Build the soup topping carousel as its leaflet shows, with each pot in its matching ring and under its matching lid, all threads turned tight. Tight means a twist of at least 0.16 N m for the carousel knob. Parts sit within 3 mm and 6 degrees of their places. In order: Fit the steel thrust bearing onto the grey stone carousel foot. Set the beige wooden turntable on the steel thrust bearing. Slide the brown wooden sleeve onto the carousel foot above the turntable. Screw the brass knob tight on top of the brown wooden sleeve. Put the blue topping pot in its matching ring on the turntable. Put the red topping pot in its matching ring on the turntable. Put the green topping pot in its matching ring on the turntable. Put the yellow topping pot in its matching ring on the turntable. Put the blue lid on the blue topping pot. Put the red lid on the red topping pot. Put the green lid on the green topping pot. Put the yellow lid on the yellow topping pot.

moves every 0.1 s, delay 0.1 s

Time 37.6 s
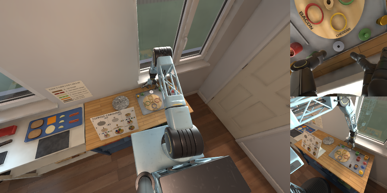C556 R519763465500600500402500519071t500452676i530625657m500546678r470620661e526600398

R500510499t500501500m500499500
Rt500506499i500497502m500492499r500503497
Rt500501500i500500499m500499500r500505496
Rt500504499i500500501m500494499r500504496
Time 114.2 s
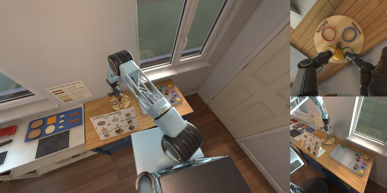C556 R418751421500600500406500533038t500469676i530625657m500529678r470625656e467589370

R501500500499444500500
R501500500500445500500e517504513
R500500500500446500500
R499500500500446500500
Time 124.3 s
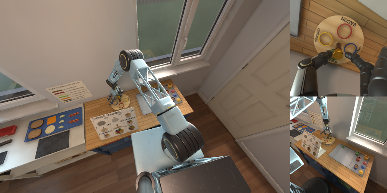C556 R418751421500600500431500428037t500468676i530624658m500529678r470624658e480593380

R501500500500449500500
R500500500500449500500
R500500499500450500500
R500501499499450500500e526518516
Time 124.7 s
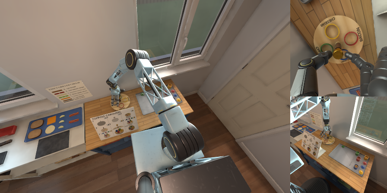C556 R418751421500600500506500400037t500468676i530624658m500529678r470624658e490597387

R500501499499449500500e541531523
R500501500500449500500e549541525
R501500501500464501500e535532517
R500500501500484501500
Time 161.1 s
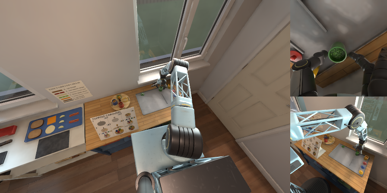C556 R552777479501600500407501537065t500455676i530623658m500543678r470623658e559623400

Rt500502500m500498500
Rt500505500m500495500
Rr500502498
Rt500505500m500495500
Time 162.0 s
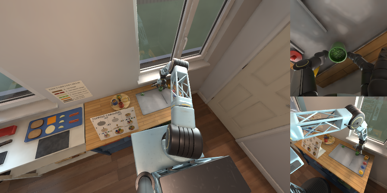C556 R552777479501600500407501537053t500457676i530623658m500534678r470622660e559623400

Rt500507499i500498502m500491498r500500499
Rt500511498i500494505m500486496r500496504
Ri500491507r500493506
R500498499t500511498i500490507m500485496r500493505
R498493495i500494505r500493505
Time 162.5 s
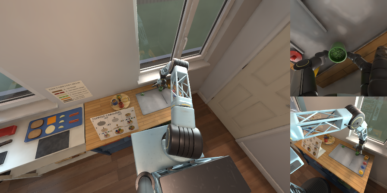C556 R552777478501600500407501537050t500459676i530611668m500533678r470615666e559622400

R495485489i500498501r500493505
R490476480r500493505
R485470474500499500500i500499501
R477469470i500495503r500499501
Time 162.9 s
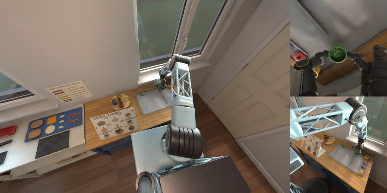C556 R548769472500600501407500537050t500460676i530609670m500533678r470607671e558609399

R469472470
R461480472499499500500i500498501
R456486476i500498501
R452493480499499501500i500497501
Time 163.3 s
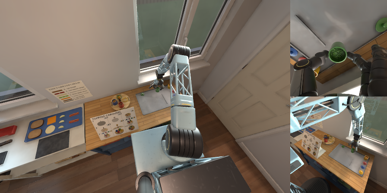C556 R536760461500600501407500536050t500460676i530604672m500533678r470606671e552596398

R450497483499499500500
R450500483499498500500i500497502
R449500484i500496502
R450499485
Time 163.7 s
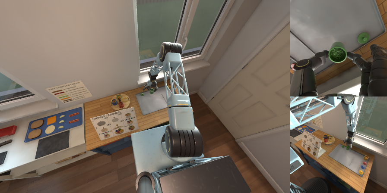C556 R514759453500600500406500534050t500460676i530600674m500533678r470606671e534591396

R449500486500499500500i500499500
R448500488500498500500i500499500
R448500489i500498501
R448499490500499501500
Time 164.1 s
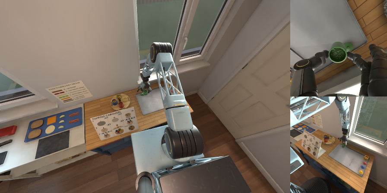C556 R496760448500600500405500533050t500460676i530597675m500533678r470606671e523590395

R448499491500499501500
R448500492500498500500
R448500492500498500500
R447499492
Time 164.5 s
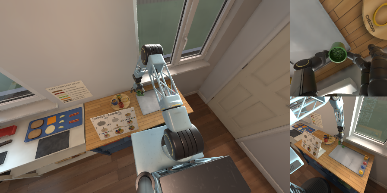C556 R472760444500600500405500531050t500460676i530596676m500533678r470606671e505592391

R448499493500499501500
R448500493
R448500494500498500500
R447499495
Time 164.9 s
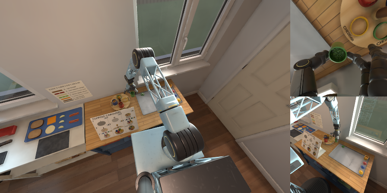C556 R454760441500600500405500530050t500460676i530596676m500533678r470606671e496595389

R447499495
R448500494501499501500
R448500495
R449499495
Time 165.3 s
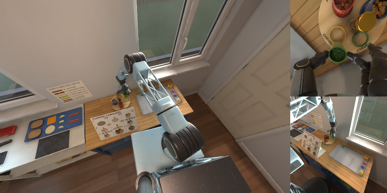C556 R430760439500600500404500528050t500460676i530596676m500533678r470606671e481602383

R451500496500499500500
R459499497
R469500497
R483499499
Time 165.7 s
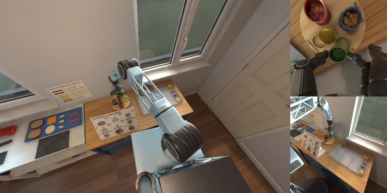C556 R414760437500600500404500527050t500460676i530596676m500533678r470606671e473608379

hold
hold
hold
hold
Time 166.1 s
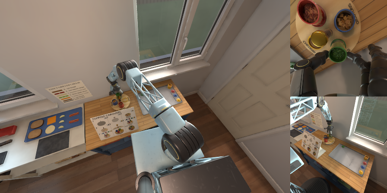C556 R411760437500600500404500527050t500460676i530596676m500533678r470606671e471610378

R499505500499500500500
R498511501498500499500
R499513501
R499509500
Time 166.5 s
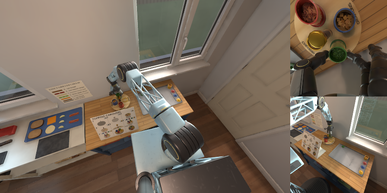C556 R411763437500600498404501527050t500460676i530596676m500533678r470606671e471613378

R500505500
R501505500
R501507500
R500506500
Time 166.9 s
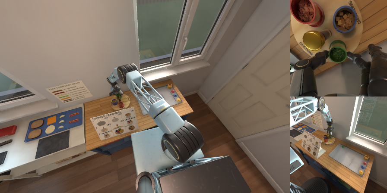C556 R411766437501600498404501527050t500460676i530596676m500533678r470606671e470617378

R500503500
hold
hold
R500501500500498500500t500505499m500492498
Rt500499500m500499500r500501500
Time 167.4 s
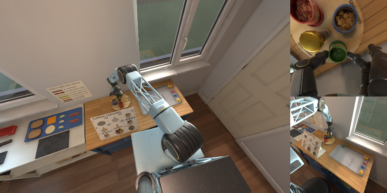C556 R411767437500600498404501527050t500460676i530596676m500533678r470606671e470618378

Rm500501500
R501499499500501500500t500499500
R502490499t500499500m500501500r500500501
R504478500m500501500r500498502
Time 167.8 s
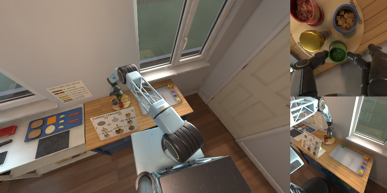C556 R411767437501600498403501526053t500458676i530596676m500535678r470606671e470618378

R512466502t500495500i500502499m500505500r500501500
R523463503t500495500i500515491m500509500r500508495
R538470505499499499500t500496500i500520488m500507500r500515489
R550483506499498499500t500499500i500522486r500512491
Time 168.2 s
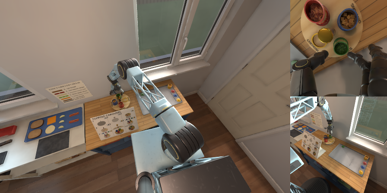C556 R415755438500600499403501526061t500455676i530599675m500539678r470607671e474605379

R557496507t500501500i500514490m500501500r500508494
R558502507500499500500i500509493r500507494
R558505507500498500500i500504496r500506495
R557505507i500505496
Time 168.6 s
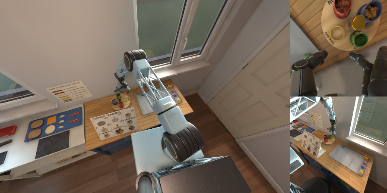C556 R437752441501600499403501524065t500454676i530620661m500543678r470620661e486595384

R557505507499498500500i500504496
R557505507
R557505509500498500500i500502498
R557505510500498499500
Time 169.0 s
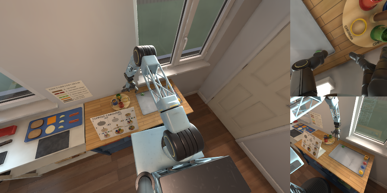C556 R459754444500600498402500521065t500455676i530624658m500543678r470624657e500591389

R557505511500498499500
R556505513500498500500
R556505514500498500500
R556506515500498500500
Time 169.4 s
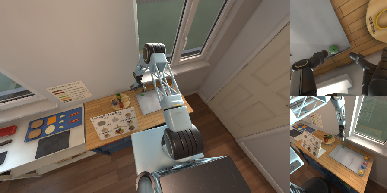C556 R482756449501600499402501518065t500455676i530625656m500543678r470624657e515590393

R555506516500498500500
R555505517500498500500
R555505518500498500500
R555505519500498500500
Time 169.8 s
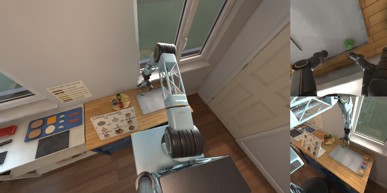C556 R504758455500600499401501515065t500455676i530625656m500543678r470624657e531593397

R554506519500498500500
R554505520501498500500
R554505520501498500500
R553505521501498500500
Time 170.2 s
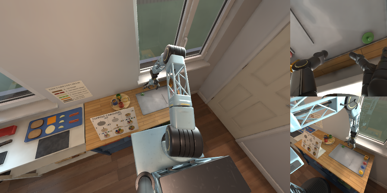C556 R529761464500600499401500512065t500455676i530625657m500543678r470624657e550599398

R553505522500498500500
R552505522500498500500
R553505522501498500500
R553505522501498500500
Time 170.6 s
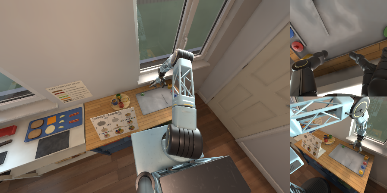C556 R548762472500600499400500509065t500455676i530625657m500543678r470624657e561605398

R552505523
R551506524500499499500
R550506523501499499500
R546505521501498500500
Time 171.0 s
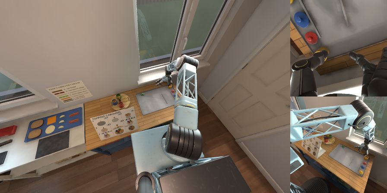C556 R569764482500600499400500507065t500455676i530625657m500543678r470625657e572617397

R538503517
R528502513
R515501508
R505501503
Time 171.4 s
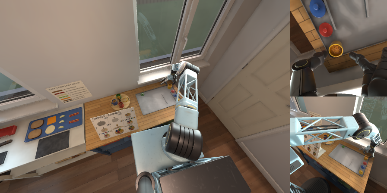C556 R585766489500600499400500505065t500455676i530625657m500543678r470624657e578629396

hold
hold
hold
R499507499
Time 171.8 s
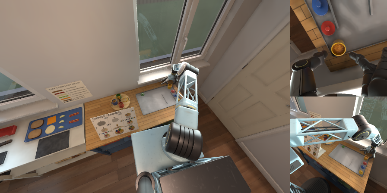C556 R586766490500600500400500505065t500455676i530625657m500543678r470625657e579631396

R499514498
R499521497
R500521499
R500518500
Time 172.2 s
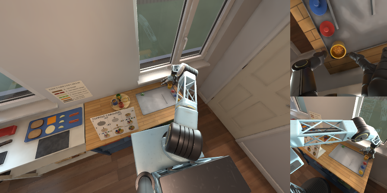C556 R586771489500600500400500505065t500455676i530625657m500543678r470625657e578635395

R499514500
R500507500501500499500
R500503500
hold
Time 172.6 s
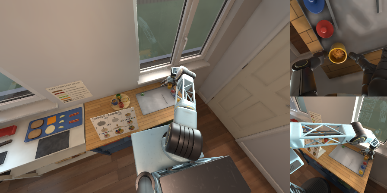C556 R586777489500600500400500505065t500455676i530625657m500543678r470624657e576641395

hold
hold
Rt500503500m500497500
Rt500505500m500495500
hold
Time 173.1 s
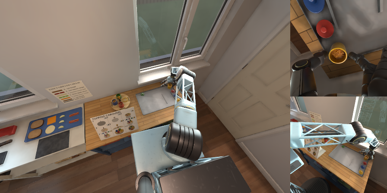C556 R586777490501600500400501505063t500456676i530625657m500542678r470625657e576641395

Rt500505500m500495500
Rt500501500m500495500
Rt500499500m500495500
Rm500495500
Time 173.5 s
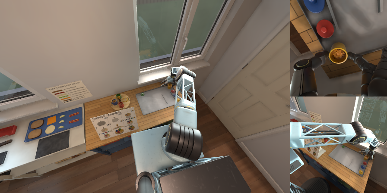C556 R586777490501600500400501505054t500458676i530625657m500536678r470625657e576641395

Rt500504499i500498501m500496499
Rt500508499i500493506m500490498r500496503
Rt500512498i500493506m500486496r500492506
R499496497t500510498i500492506r500493506
R497489493500501500500t500511498i500492506m500485496r500492506
R489484486500503500500i500492506r500492506
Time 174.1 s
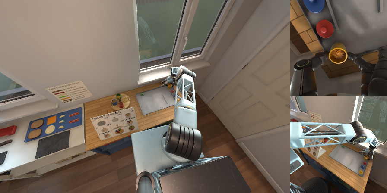C556 R586776489501600500400501505051t500460675i530616664m500534678r470618663e577637395

R477485479500506500500i500492505r500492506
R464489475500508501500i500492505r500492505
R457492474499509501500i500492505r500492505
R454494473499510500500i500492505r500493504
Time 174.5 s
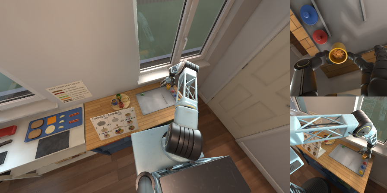C556 R576771481500600501401500514050t500461676i530607670m500534678r470607670e574619397

R454495473499510500500i500492504r500493504
R454495473500511500500i500493503r500494503
R455495473500511500500
R453495473499512501500i500497502r500497501
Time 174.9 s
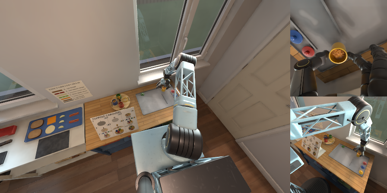C556 R560770471501600501404501527050t500461676i530598675m500534678r470600674e565610398

R453496474499512501500i500498501r500497501
R452496476499512500500r500497501
R452496477499512500500
R451495479499513500500
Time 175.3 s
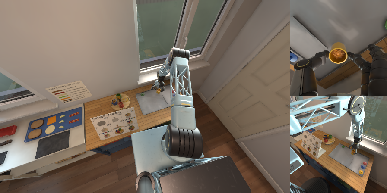C556 R540768460500600500410500543050t500461676i530595676m500534678r470596676e551601399

R452495480500513500500
R451495481500513500500
R450496481499513500500
R449495482499513500500
